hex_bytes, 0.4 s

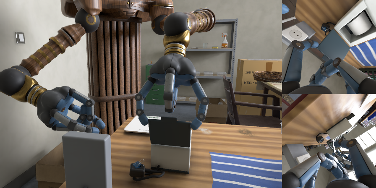R -131 226 613, 88 45 -12, 46 -88 7, 0, tips 0 34 114, 35 0 179, 0 -8 139, -34 0 179. L 71 182 542, -13 86 -49, 21 51 84, 0, tips 0 -35 115, 62 1 180, 0 8 139, -63 3 179. Camera 1112, 0 20 98, 100 0 0

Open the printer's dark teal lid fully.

7FC7FC7FD800800800FFF8008108198008008008008008008008008008057FF807800800800FFF8007F981095880F8168008008006A8813813
